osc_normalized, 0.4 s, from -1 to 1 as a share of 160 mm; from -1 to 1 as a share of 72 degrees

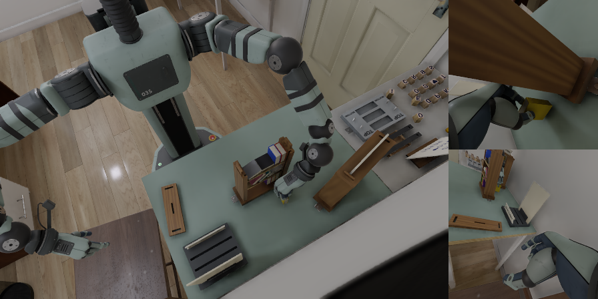R 442 -362 141, -18 25 -95, 81 58 0, 38, tips 13 5 105, 13 74 105, 5 37 62, -8 34 56. L 582 210 58, 26 -5 -96, 20 98 0, 3, tips 13 -30 104, 13 -53 105, 5 -37 57, -8 -34 51. Base. Camera 744 -22 891, -44 15 -89, 47 88 -9

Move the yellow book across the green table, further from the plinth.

[0.000, 0.000, 0.000, 0.000, 0.000, 0.000, 0.06, 0.000, 0.000, 0.000, 0.000, 0.000, 0.000, 0.000, 0.000, 0.000, 0.000, 0.000, 0.000, 0.042, 0.100, 0.475, 0.059, -0.068, 0.032, 1.00, 0.000, 0.000, 0.000, 0.000, 0.000, 0.000, 0.000, 0.000, -0.010, 0.000, 0.000, -0.008, 0.000, 0.000, 0.000]
